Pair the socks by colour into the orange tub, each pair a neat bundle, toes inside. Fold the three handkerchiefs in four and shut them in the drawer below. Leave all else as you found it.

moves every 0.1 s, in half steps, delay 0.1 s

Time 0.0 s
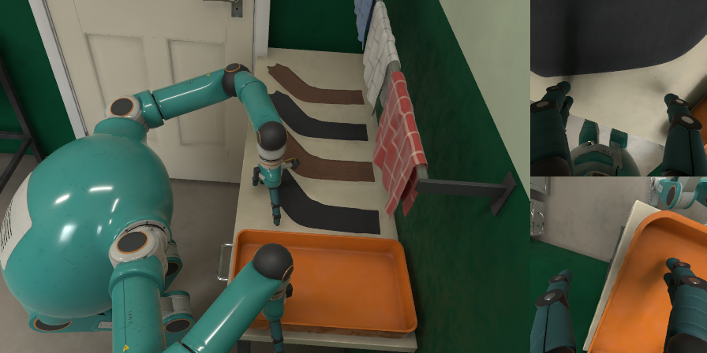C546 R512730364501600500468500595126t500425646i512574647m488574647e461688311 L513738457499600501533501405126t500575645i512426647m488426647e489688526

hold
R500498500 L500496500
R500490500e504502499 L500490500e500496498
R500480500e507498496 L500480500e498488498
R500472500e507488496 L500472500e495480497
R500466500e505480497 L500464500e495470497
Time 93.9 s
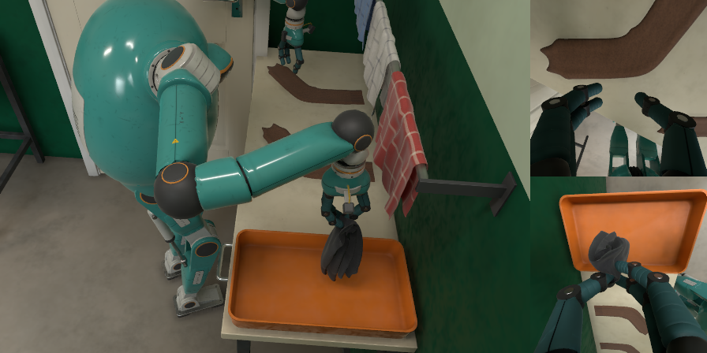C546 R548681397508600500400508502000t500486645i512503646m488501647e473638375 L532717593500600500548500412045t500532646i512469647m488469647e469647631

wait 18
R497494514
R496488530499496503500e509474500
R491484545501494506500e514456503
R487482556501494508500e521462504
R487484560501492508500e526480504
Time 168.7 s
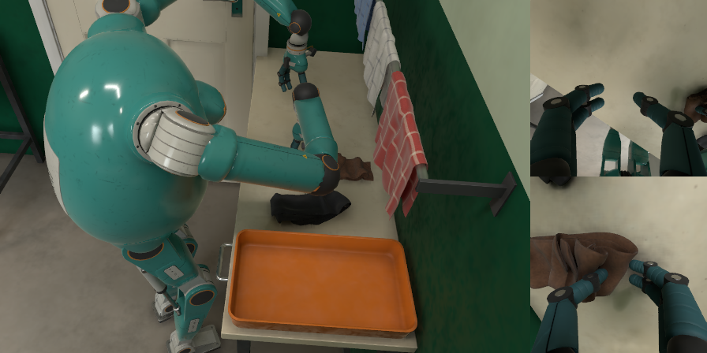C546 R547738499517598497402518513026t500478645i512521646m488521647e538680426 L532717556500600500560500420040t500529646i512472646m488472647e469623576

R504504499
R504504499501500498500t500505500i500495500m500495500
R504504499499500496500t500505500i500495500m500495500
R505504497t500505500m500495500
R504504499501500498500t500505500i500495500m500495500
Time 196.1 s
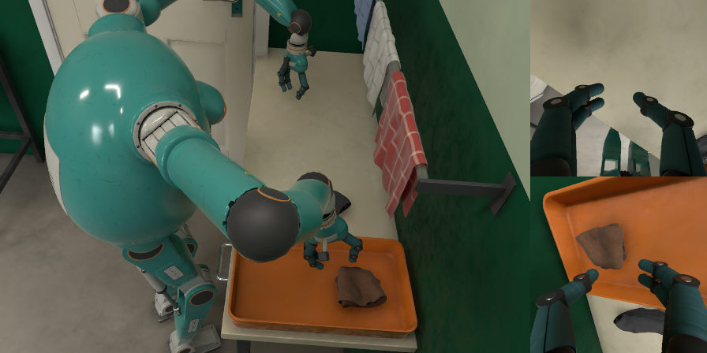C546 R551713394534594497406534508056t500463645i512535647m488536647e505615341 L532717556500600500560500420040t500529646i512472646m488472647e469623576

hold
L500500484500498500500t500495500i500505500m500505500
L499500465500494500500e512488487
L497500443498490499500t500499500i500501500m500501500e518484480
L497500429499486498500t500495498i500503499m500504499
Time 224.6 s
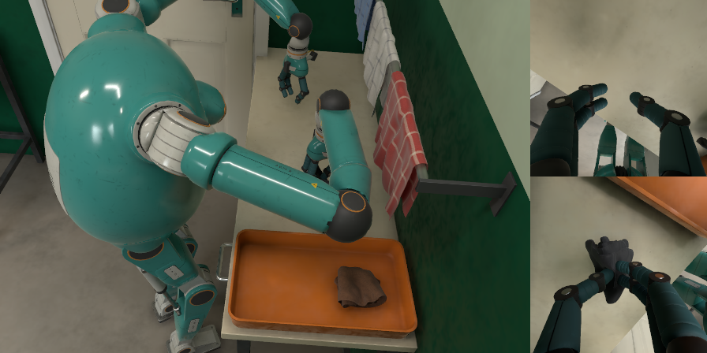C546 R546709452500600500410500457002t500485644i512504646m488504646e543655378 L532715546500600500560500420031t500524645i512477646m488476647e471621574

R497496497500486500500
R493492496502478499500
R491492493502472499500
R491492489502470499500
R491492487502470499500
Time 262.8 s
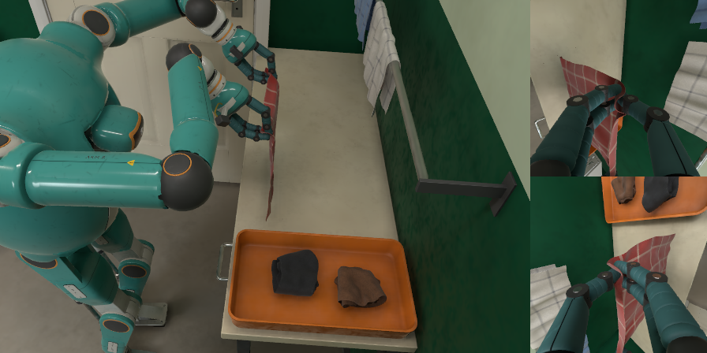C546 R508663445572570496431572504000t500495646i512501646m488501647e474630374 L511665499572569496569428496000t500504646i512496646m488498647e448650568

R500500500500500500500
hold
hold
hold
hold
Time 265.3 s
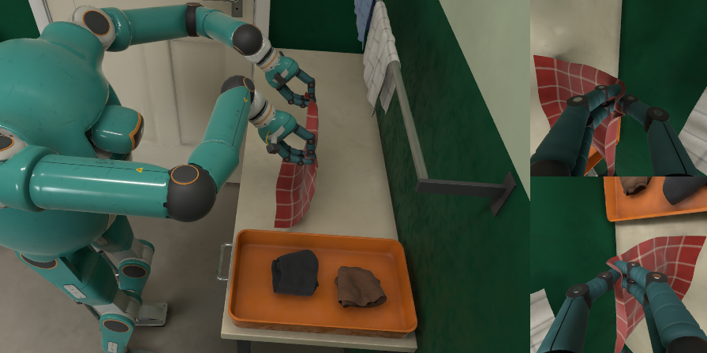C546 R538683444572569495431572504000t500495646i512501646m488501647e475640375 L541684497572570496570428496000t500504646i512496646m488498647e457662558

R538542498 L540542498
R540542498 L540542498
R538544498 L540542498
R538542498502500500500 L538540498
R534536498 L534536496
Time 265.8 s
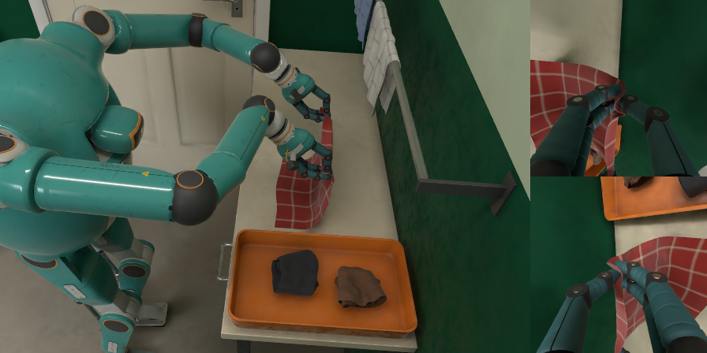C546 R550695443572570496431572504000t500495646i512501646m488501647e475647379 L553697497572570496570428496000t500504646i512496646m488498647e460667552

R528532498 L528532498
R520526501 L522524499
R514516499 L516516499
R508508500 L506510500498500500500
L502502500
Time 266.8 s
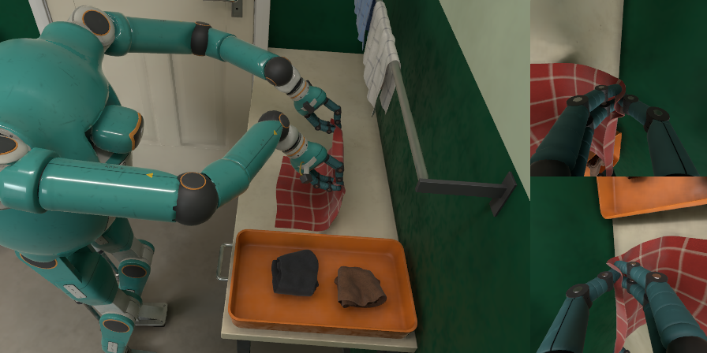C546 R555702443572569496431572504000t500495646i512501646m488501647e475651382 L558703496572570496569428496000t500504646i512496646m488498647e462670549

hold
R500502500 L498502500
R498510500 L498510502
R496520502 L498522504
R494532504 L496532506
R490538505 L494538508e486524503
R482536505 L488536509
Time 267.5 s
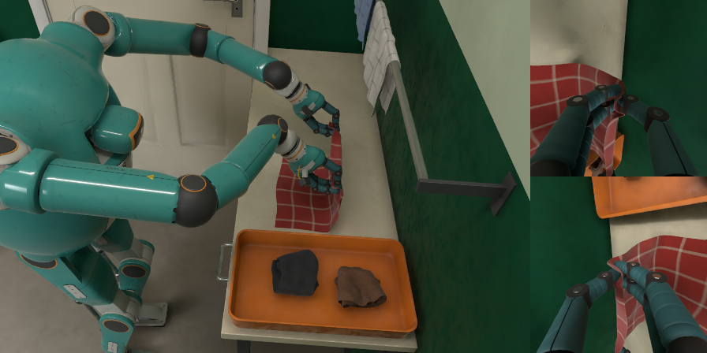C546 R554707443572570496431572504000t500495646i512501646m488501647e474655382 L558708497572570496570428496000t500504646i512496646m488498647e460673550

R476532503 L480532505
R468526502 L472528504
R462526500 L466528502
R462528500 L464528502
R464526502 L466528500
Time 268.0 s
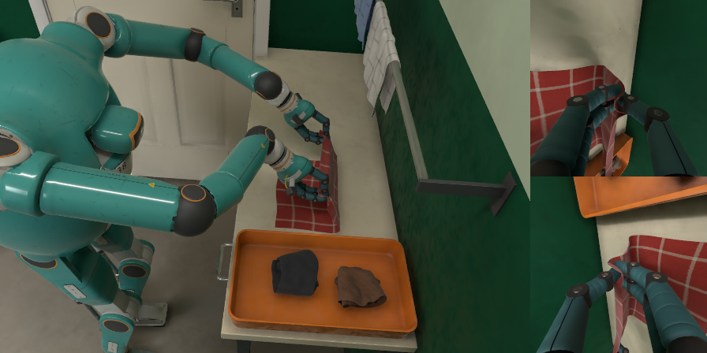C546 R546715444572569496431572504000t500495646i512501646m488501647e473659380 L551717498572570496569428496000t500504646i512496646m488498647e454678553

R464528502500500502500 L468528500
R466528502 L468528502500500502500
R466528502500500502500 L470528502
R466528502 L472528502500500502500
R468528502 L472530504
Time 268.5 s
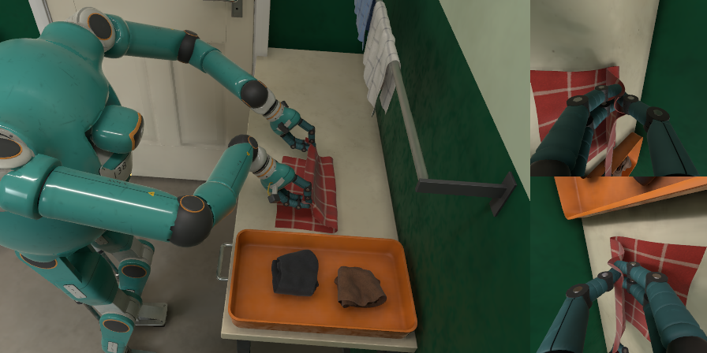C546 R536723444571570496430571504000t500495646i512501646m488501647e472664378 L542725499571570496570429496000t500504646i512496646m488498647e449681556

R468530502500500502500 L472530502
R470534502 L472534502
R472532502 L474534501
R474530501 L478532501
R480526501 L482526501
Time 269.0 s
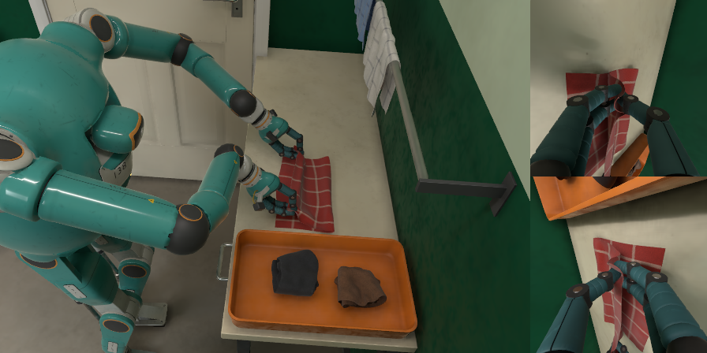C546 R528732445570571496429571504000t500495646i512501646m488501647e470670378 L534734499571571496570429496000t500504646i512496646m488498647e443685558

R484522501 L486520501
R488514501 L490514501
R494506500 L496506500
L500502500
hold
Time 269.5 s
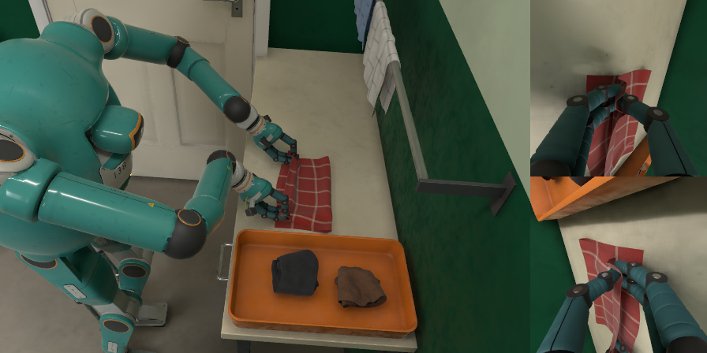C546 R525736445570571496429571504000t500495646i512501646m488501647e469672378 L531738499571571496570429496000t500504646i512496646m488498647e442687558

hold
R500498500 Lt500477486m500518490
Rt500514491i500492495m500491494 L498498502t500486491i500509495m500510494
R500496498t500497497i500507499m500507499 L498496502t500504497i500494499m500494498
Rt500485499i500517500m500516499 Lt500516499i500484500m500484499
R498498498t500483501i500520501m500519501 L500496500t500519500i500483501m500481500
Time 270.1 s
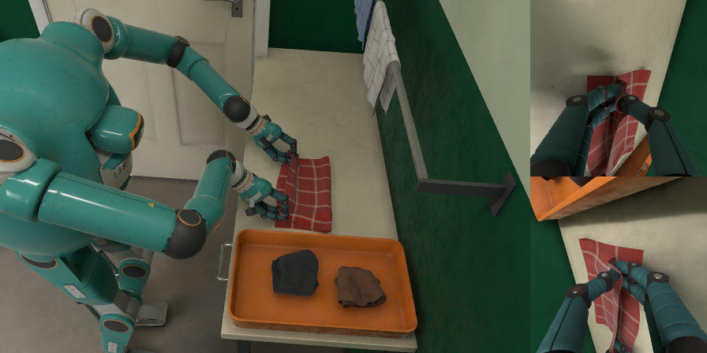C546 R525736445570571496429571504000t500490644i512508645m488507645e469672378 L531737500571571496570429496000t500509644i512491645m488493645e441687558

R498498498t500486501m500516501 Lt500515501i500487501m500484501
R500496498t500494501i500507501m500508501 L498496500t500506501i500494501m500493501
R500496500t500499500i500501500m500502500 Lt500501500i500499500
Lt500499500
hold
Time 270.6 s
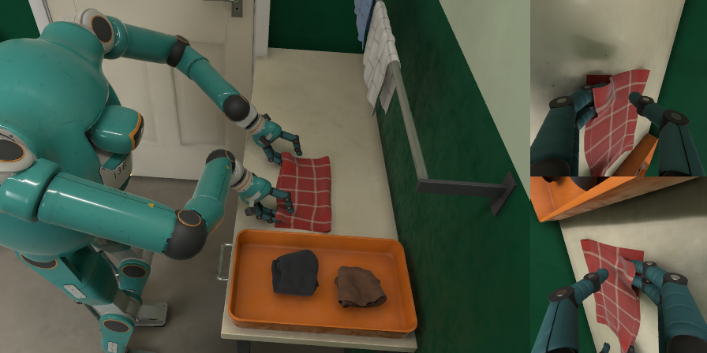C546 R525735445570571496429570504027t500478645i512521647m488521646e469671377 L531737500571571496570429496027t500523645i512479646m488479647e441686559

hold
R490500501 L492498500
R480498499 L480498503e484504507
R470496500 L468496504
R464494500 L460496502
R460494500 L456494503
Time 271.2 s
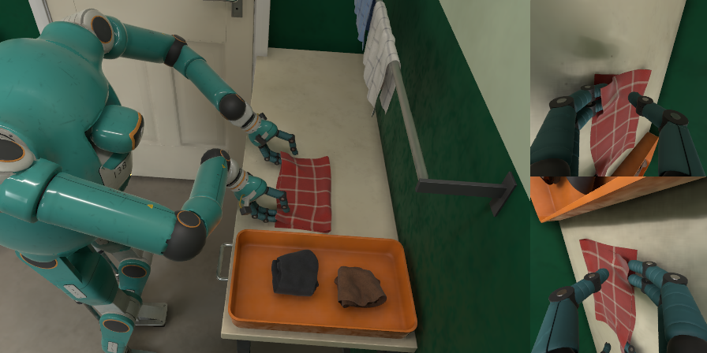C546 R518734445570571496429571504026t500478645i512521646m488521646e469672376 L524736500571571496570429496026t500522645i512479646m488479647e437687561

R460492500 L456490505
R462488502 L458488504
R468486502 L460484502
R478478501 L468478502
R486472501 L480474501
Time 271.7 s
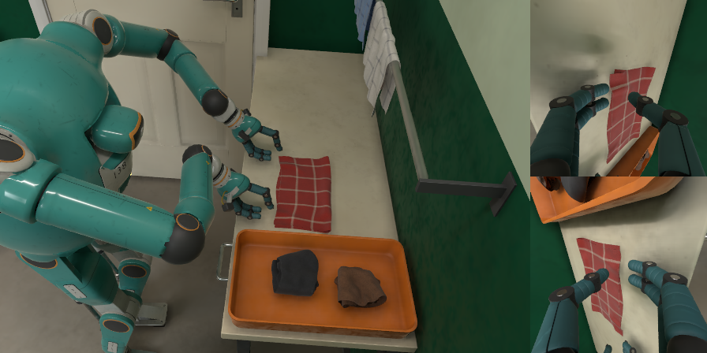C546 R509731445570571496429570504026t500478645i512521646m488521646e469671375 L514732501571571496570429496026t500522645i512479646m488479647e432684566

R492470500 L486470501
R496468500 L490468501
R500472500 L496472500
R500480500 L498480498
R500490500 L500488500
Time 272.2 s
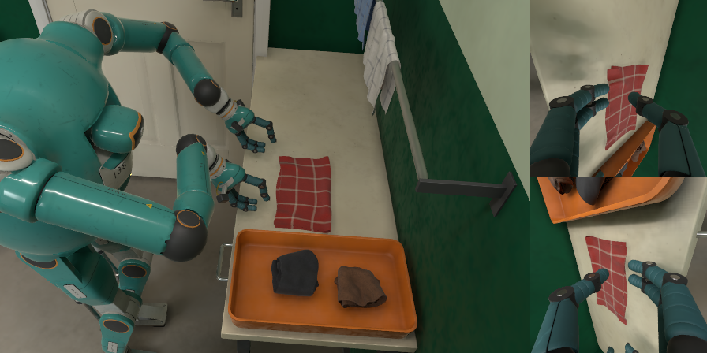C546 R508723445570571496429570504026t500478645i512521646m488521646e470668374 L511724501571571496571429496026t500522645i512479646m488479647e432680568

hold
hold
hold
R496496494502502504500t500491500i500509500m500508500 L500498500500500502500t500507500i500493500m500493500
R487494487507506510500t500483500i500517500m500517500 L502494500498498504500
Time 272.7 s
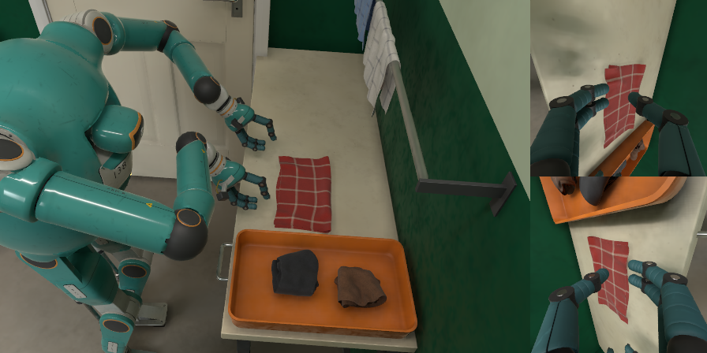C546 R507722445569572496428570505030t500476646i512523647m488523646e470667374 L511723501570571496571430496029t500524645i512478646m488477647e433680568

R481494479511508515500t500476500i500524500m500524500 L502488500498496504500
R476492471513510519500t500481500i500519500m500520500 L500484498498496504500m500498500
R472490470513512521500m500512500 L502482498496496506500
R474490471515512521500 L502484500496496506500
R474492471515512521500 L502484502496496506500e508498498
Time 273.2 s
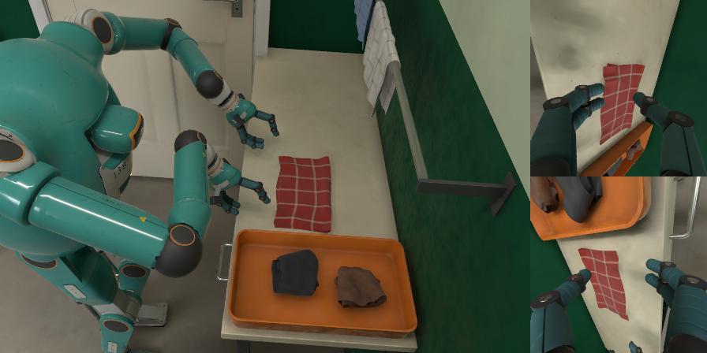C546 R500720438556583500419554521079t500451646i512547647m488547647e468667363 L511719501567574496574433501040t500529645i512472646m488472647e435678568

R474492469513512521500 L502484500496496506500
R474492469513512521500 L502484498496496506500
R474490469515512521500 L502482500496494506500
R472490470515512521500 L502484502496494506500
R472492470513512521500 L502484500496496506500
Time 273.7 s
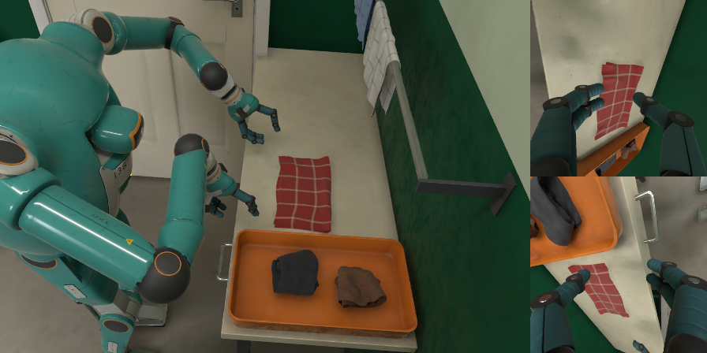C546 R492718430538592507413533537080t500451646i512547647m488548647e463668351 L512715501562578497578438507040t500529645i512472646m488472647e438676567

R474492471513512521500 L502484500496496506500
R474492471513512521500 L502484500496496506500
R478492473513512519500 L502484500498496506500
R481494477511510515500 L502486500498496504500
R485496483509506512500 L502492500498498504500
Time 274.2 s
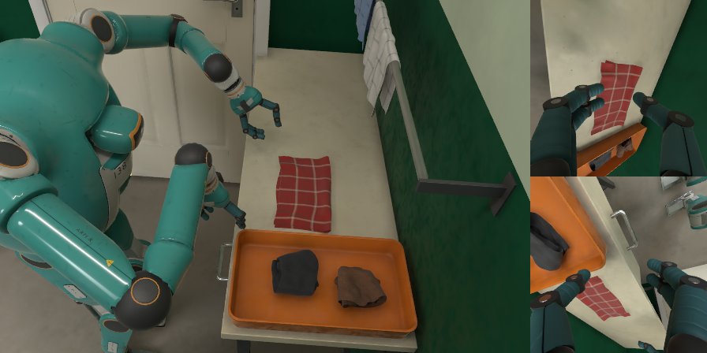C546 R485716422522596516414512549080t500451646i512547647m488548647e457668340 L512710501558581497581442512040t500529645i512472646m488472647e441674567

R489498489507504510500 L500494500498498502500
R496498494
hold
R500500500
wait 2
B500502498
B500505493
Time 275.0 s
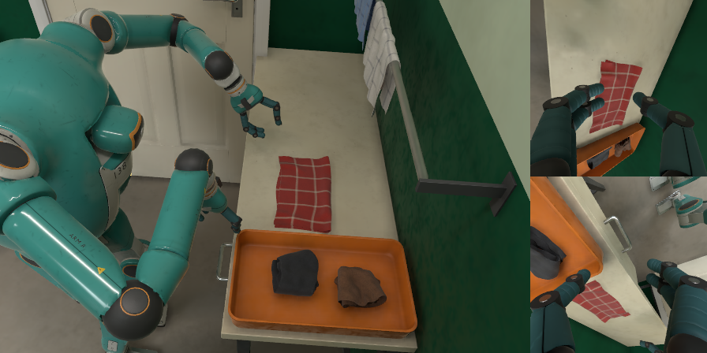C546 R484715421518597518414507551080t500451646i512547647m488548647e455668338 L512710501558582497581443513040t500529645i512472646m488472647e441673567

B501509488
B501512483
B501516479
B501519474
B501522470
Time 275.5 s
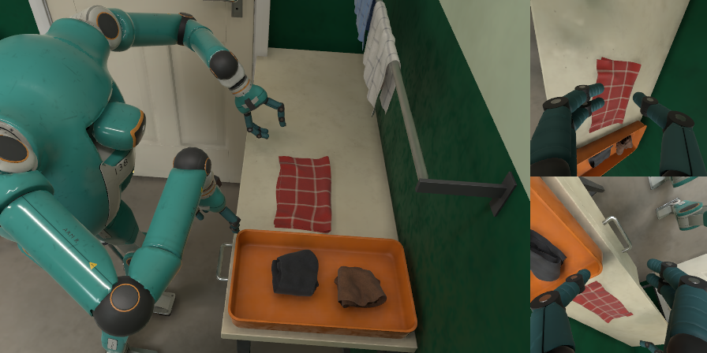C546 R483715421520597517418507557080t500451646i512547647m488548647e449668341 L517710499557582492582443507040t500529645i512472646m488472647e451674570

B501525466
B502528463
B502530460
B502532457
B503533454
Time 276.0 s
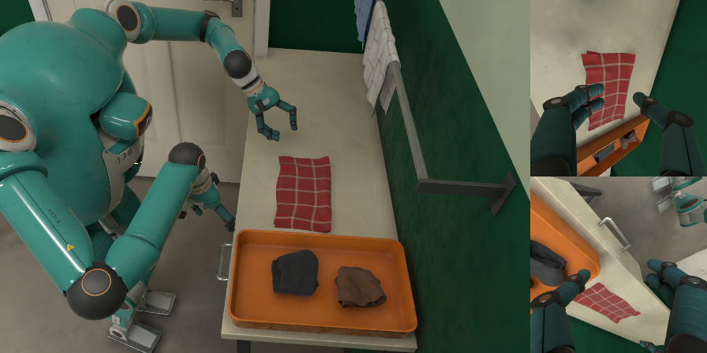C546 R481715424522597514426507567080t500451646i512547647m488548647e435668349 L525710497556582485582443496040t500529645i512472646m488472647e472674576

B503535452
B503537451
B503537450
B503537449
B503538448
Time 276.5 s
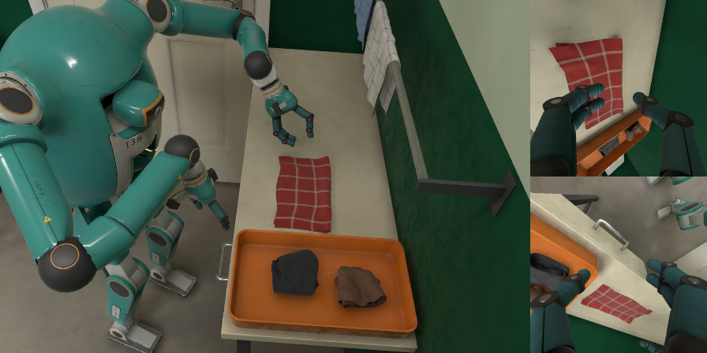C546 R480715427524597510440507580080t500451646i512547647m488548647e420668362 L537710490552582475580443481040t500529645i512472646m488472647e499674578

B503538449
B503537450
B503536451
B503535452
B502533455
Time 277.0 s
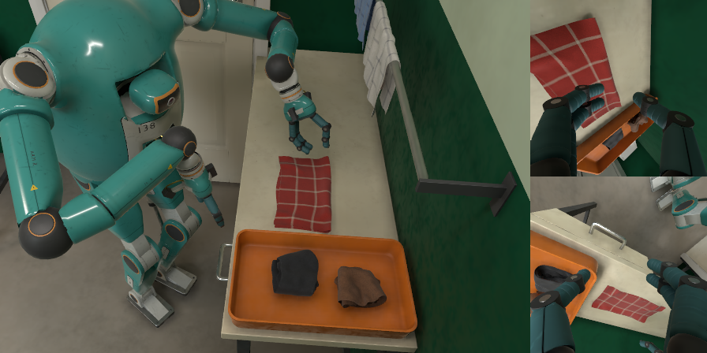C546 R478715430526597505459507591080t500451646i512547647m488548647e407668378 L547710480545582464574443464040t500529645i512472646m488472647e527674574

L502500499 B502531457
B502529460
B502527463
B502525467
B501522471
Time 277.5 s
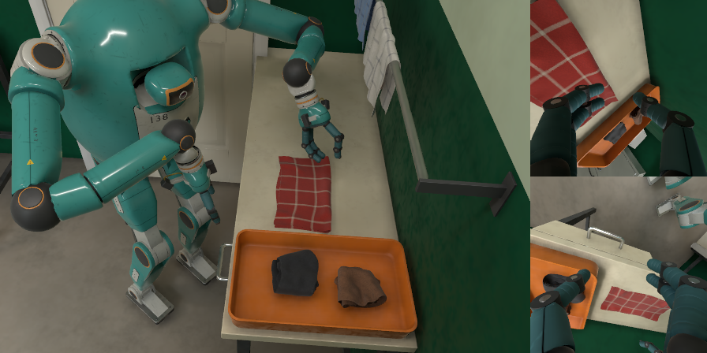C546 R478715433526597501471507596080t500451646i512547647m488548647e400668392 L553710472540582458568443454040t500529645i512472646m488472647e547674568

B501518475
B501515480
B500512484
B500508489
B500504494
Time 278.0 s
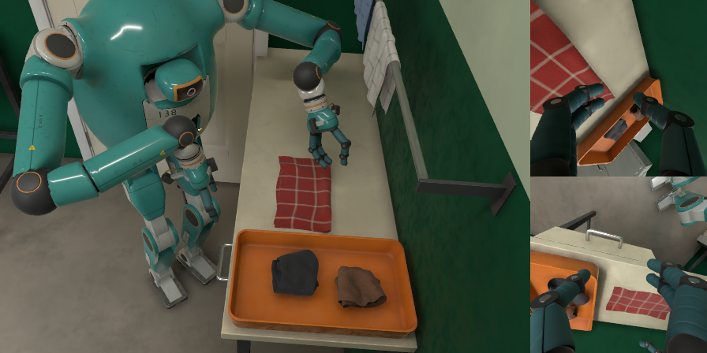C546 R478715434526597499479507598080t500451646i512547647m488548647e397668400 L556710468536582455564443449040t500529645i512472646m488472647e557674564

hold
hold
hold
hold
E499501
E494515
